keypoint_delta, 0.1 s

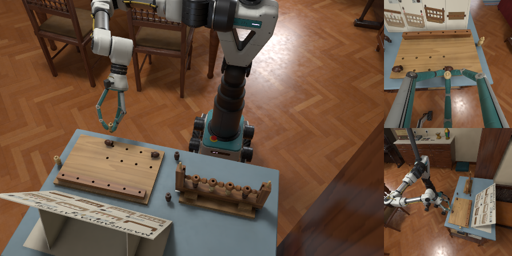R -264 880 711, -15 78 -61, -73 32 60, 16, tips 0 -15 199, 11 7 199, -13 7 199. Base. Camera 1758, 4 77 63, 100 -5 0

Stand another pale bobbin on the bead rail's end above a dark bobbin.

R554468470481508514504499499t500510497i488493495m513493495 B500500500
